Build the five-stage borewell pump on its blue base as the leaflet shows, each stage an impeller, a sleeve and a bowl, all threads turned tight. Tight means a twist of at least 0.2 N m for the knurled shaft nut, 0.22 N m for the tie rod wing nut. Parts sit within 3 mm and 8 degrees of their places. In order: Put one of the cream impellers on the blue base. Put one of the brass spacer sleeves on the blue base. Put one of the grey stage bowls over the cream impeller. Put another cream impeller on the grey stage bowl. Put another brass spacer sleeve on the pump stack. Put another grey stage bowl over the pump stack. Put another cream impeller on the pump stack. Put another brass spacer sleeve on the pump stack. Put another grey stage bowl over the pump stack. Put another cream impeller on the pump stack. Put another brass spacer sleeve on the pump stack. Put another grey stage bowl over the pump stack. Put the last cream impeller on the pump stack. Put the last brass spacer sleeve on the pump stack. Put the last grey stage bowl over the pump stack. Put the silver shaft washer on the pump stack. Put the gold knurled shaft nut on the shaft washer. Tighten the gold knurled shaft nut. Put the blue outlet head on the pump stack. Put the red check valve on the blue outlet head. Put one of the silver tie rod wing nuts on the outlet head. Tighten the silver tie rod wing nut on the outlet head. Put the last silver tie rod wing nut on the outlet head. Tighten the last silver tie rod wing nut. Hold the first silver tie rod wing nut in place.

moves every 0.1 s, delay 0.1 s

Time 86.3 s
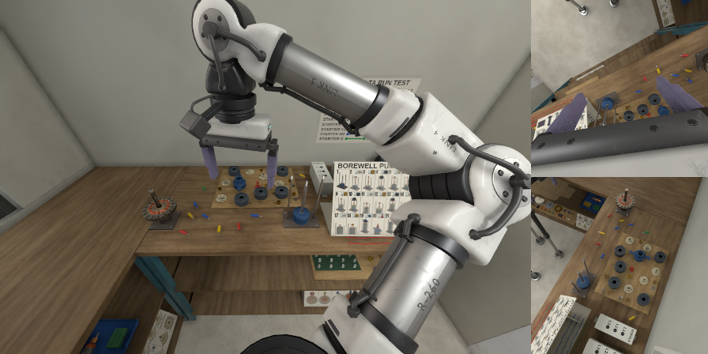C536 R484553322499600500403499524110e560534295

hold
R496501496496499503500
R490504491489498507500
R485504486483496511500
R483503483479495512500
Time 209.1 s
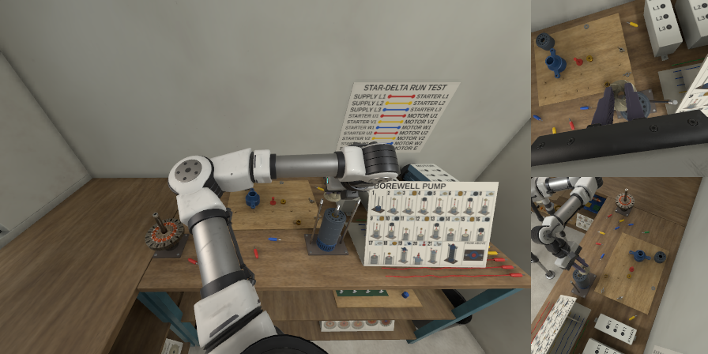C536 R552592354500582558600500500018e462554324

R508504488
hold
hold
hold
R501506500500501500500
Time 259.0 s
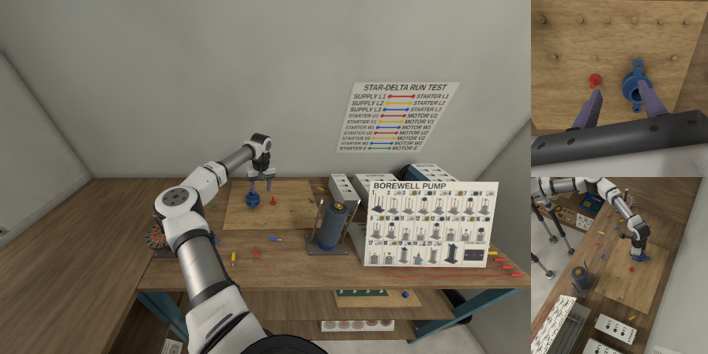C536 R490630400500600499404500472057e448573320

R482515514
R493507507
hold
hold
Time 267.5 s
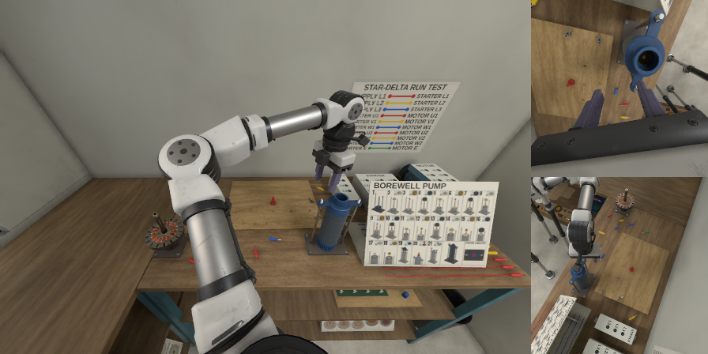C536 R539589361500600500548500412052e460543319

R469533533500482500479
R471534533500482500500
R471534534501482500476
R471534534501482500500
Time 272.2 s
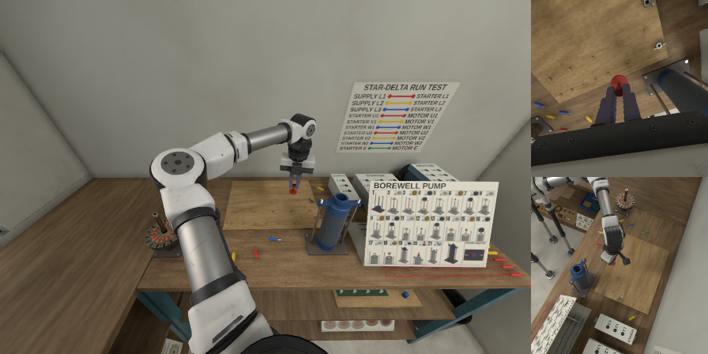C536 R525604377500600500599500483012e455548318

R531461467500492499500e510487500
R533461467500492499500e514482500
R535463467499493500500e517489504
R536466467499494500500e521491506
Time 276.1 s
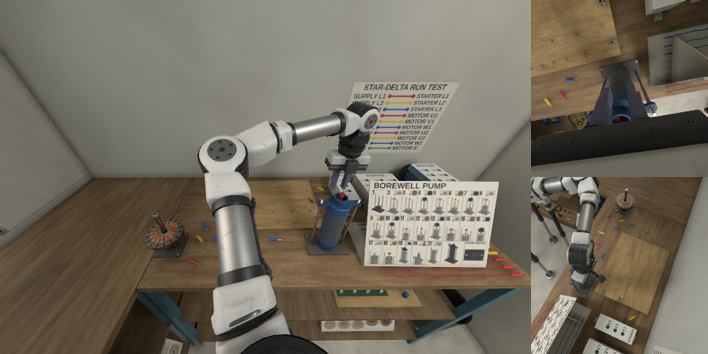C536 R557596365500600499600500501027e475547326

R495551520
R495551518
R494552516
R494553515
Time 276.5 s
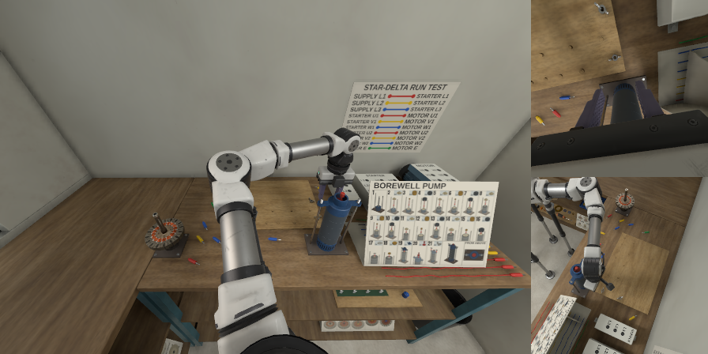C536 R555617373500600500600500502049e475557330

R494553513
R497548509e502527505
R501538505e503524504
R502524503
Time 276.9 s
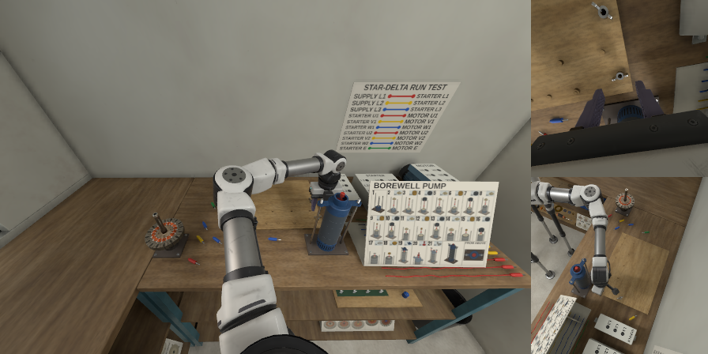C536 R553640378500600500600500502049e476570333

R501510502
hold
hold
R500500499500496500500
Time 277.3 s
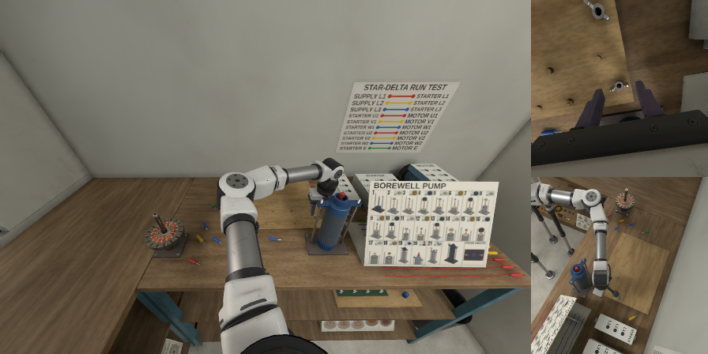C536 R554644379500600500600500502049e476572333

R499502498500493500500
R499506498500492500500
R499510499500493500500
R500513500500495500500
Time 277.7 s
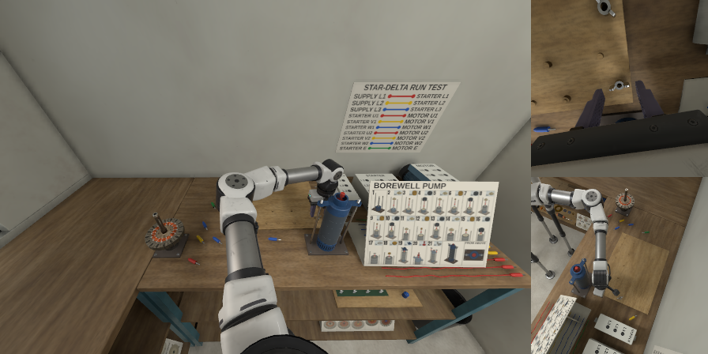C536 R554646379500600500599500510049e476572333

R500513500
R500508500
R500503500
hold
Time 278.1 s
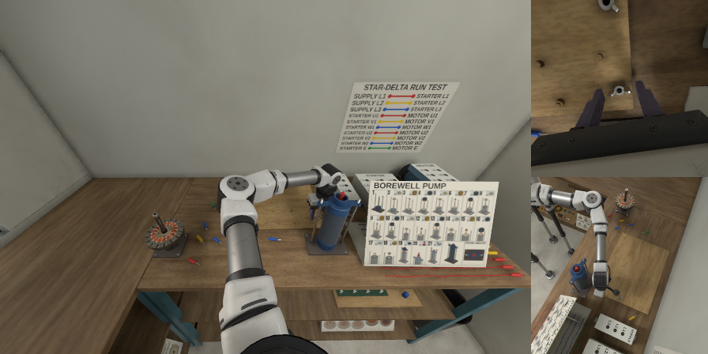C536 R554650378500600500599500514049e476574333

R500500500500500500472
hold
hold
hold
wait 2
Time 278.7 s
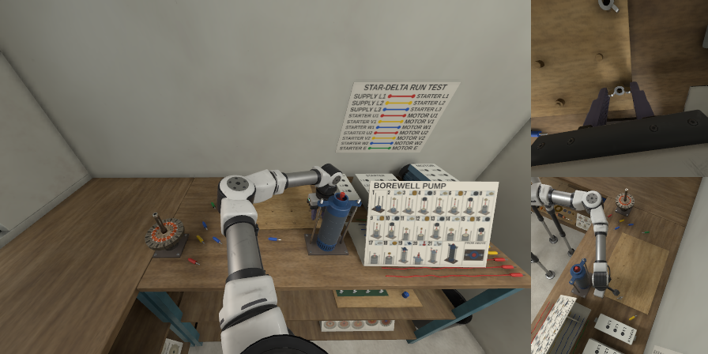C536 R554650378500600500599500514034e476574333

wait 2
R500488499
R500474499
R499457496
R498448493
R499442490499501500500
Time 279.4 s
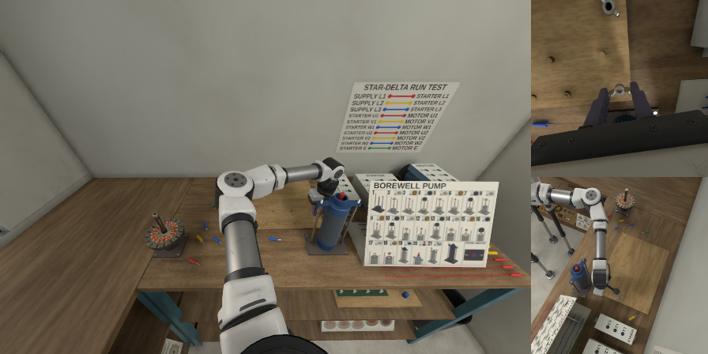C536 R553641378500600500599500514034e475569332

R499442487499502500500
R500443485499503500500
R501444483500503500500
R503445481500504500500
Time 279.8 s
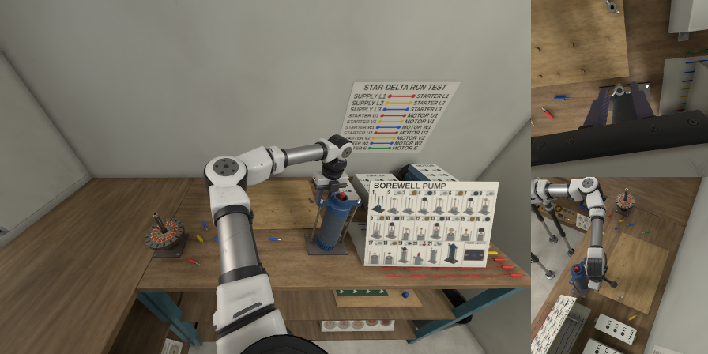C536 R553615372500600500599500511034e473554328

R505446478500504500500
R508447476499504500500
R512449474499504501500
R518455470499504501500
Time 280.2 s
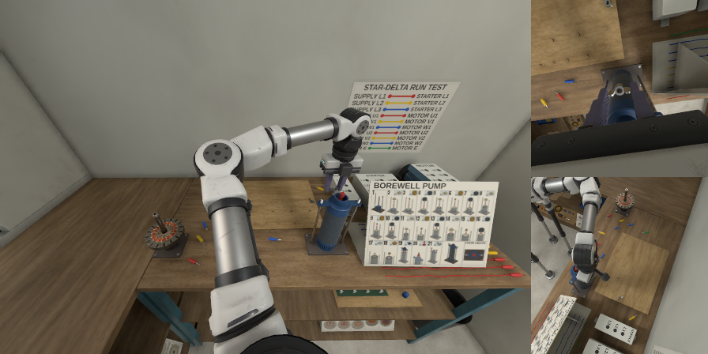C536 R555595365501600500600499506034e473546326

R523463466500503500500
R527483466500502500500e516495502
R528502470500502500500e516512510
R521520481e512521513
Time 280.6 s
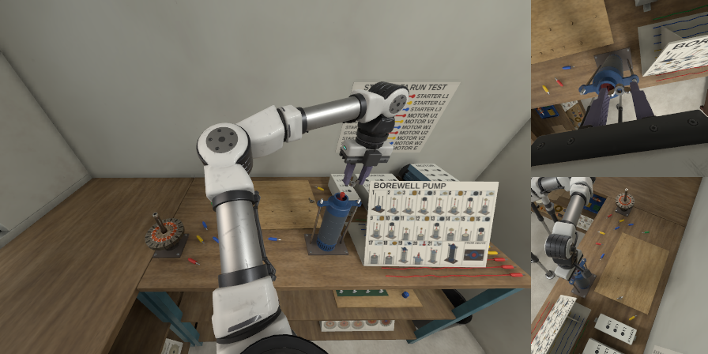C536 R563581352500600501600500501034e478539324

R512525490e505517509
R504518496e500509504
R501507499e499502501
hold
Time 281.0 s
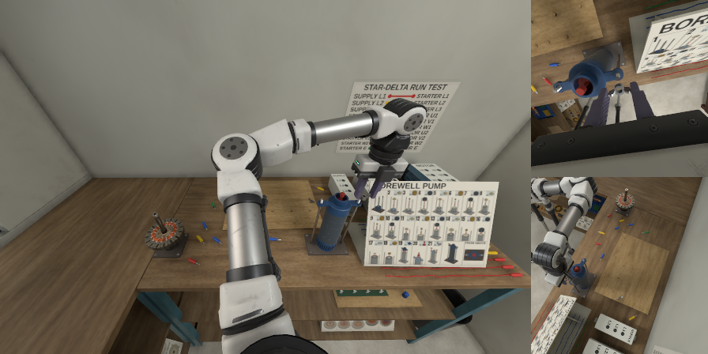C536 R569589346500600500600500500034e481545327

hold
hold
R500501503
R500503505
R499504507
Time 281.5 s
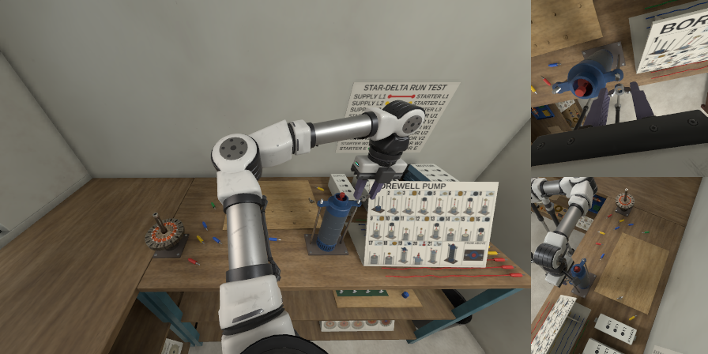C536 R569589347500600500600500500034e481545328

R499504507
R500505505
R500508502
R500510501
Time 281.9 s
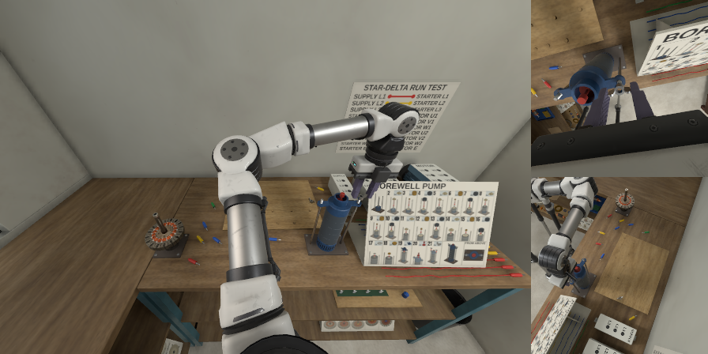C536 R569591349500600500600500501034e482546328

R500509500
R500506500
hold
hold
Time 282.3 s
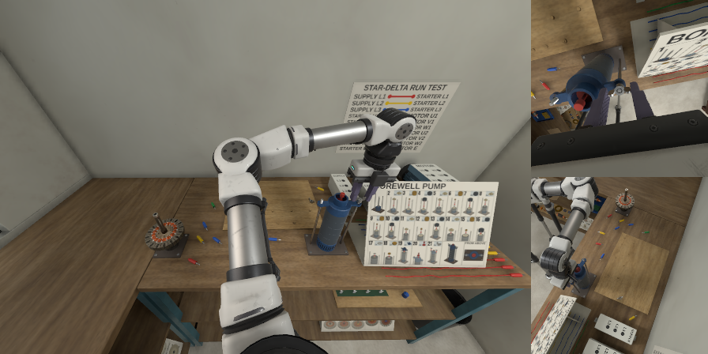C536 R569594350500600500600500500034e481547329

R500500500
hold
hold
hold
R500500500500500500510
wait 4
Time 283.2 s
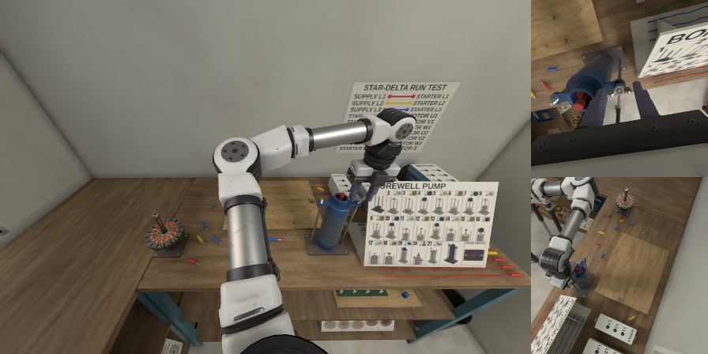C536 R569594349500600500600500500044e481547328

hold
R501500503
R502498511
R506497516
R515498515
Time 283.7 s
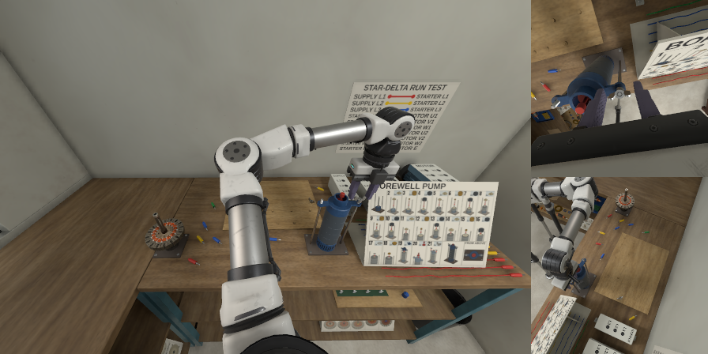C536 R570593353500600500600500501044e483548329

R522499508
R523500501
R520500493
R514500484
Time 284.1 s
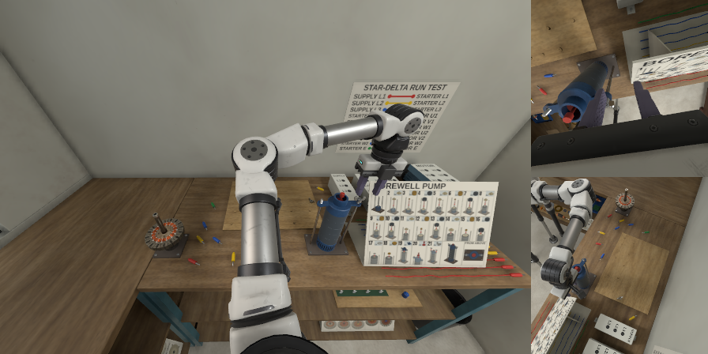C536 R577593355500600500600500500044e490548330

R507500478500500499500
R499500476
R491500479
R484500486
